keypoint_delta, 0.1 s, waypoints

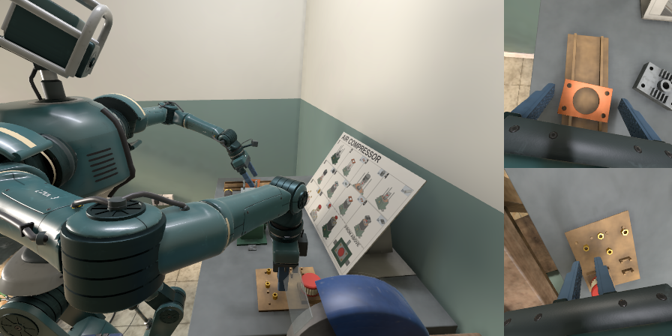R 62 434 419, 0 100 0, 6 0 100, 22. L 0 461 998, 49 87 -5, -12 1 -99, 103. Base. Camera 497, 0 38 93, 100 1 0

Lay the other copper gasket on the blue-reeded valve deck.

R500499500499501500500501500 L500509500499501499501501499 B500500500
